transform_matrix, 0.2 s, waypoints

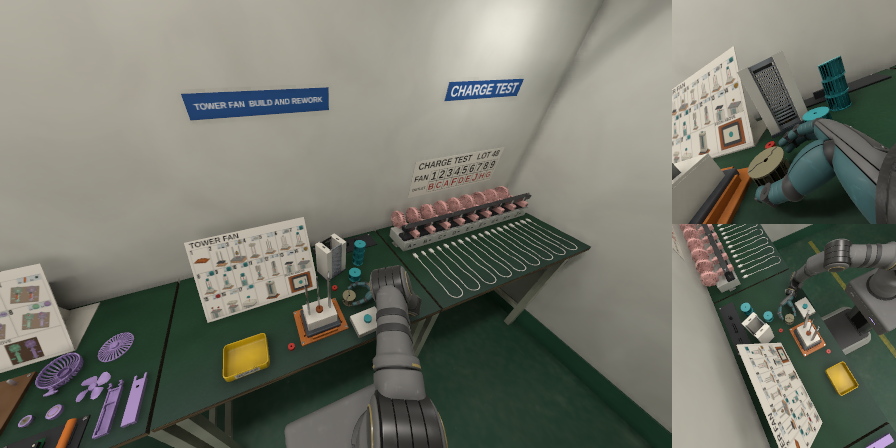R 492 -125 28, 17 93 -32, 98 -18 2, 57, tips 13 4 105, 20 73 105, 6 74 106. Base. Camera 21 127 776, 75 -29 -60, -36 -93 0
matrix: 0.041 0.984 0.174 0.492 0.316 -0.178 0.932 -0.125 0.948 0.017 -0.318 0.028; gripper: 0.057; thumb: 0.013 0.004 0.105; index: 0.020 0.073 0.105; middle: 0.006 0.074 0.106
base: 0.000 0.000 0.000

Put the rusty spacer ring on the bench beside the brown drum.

matrix: 0.044 0.984 0.173 0.486 0.312 -0.178 0.933 -0.140 0.949 0.012 -0.315 0.052; gripper: 0.038; thumb: 0.013 0.015 0.105; index: 0.020 0.063 0.105; middle: 0.006 0.063 0.106
